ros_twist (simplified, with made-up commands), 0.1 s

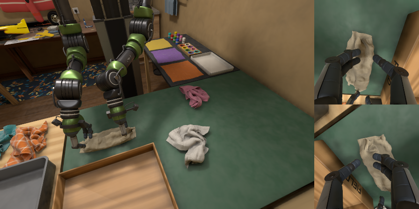R 567 -269 73, 0 0 -100, -93 38 0, 28, tips 0 -23 145, 12 22 147, -12 22 146. L 567 -101 71, -1 1 -100, 100 0 -1, 28, tips 0 23 145, 12 -22 147, -12 -22 147. Base. Camera 985 -63 600, -69 21 -70, 32 95 -4

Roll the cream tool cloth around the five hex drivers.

right_twist: {linear: {x: 0.001, y: 0.006, z: 0.003}, angular: {x: 0.00, y: 0.00, z: 0.00}}
right_gripper: {position: 0.028}
right_thumb: {thumb_x: 0.000, thumb_y: 0.000, thumb_z: 0.000}
right_index: {index_x: 0.000, index_y: 0.000, index_z: 0.000}
right_middle: {middle_x: 0.000, middle_y: 0.000, middle_z: 0.000}
left_twist: {linear: {x: 0.000, y: 0.000, z: 0.000}, angular: {x: 0.00, y: 0.00, z: 0.00}}
left_gripper: {position: 0.028}
left_thumb: {thumb_x: 0.000, thumb_y: 0.000, thumb_z: 0.000}
left_index: {index_x: 0.000, index_y: 0.000, index_z: 0.000}
left_middle: {middle_x: 0.000, middle_y: 0.000, middle_z: 0.000}
cmd_vel: {linear: {x: 0.000, y: 0.000}, angular: {z: 0.00}}
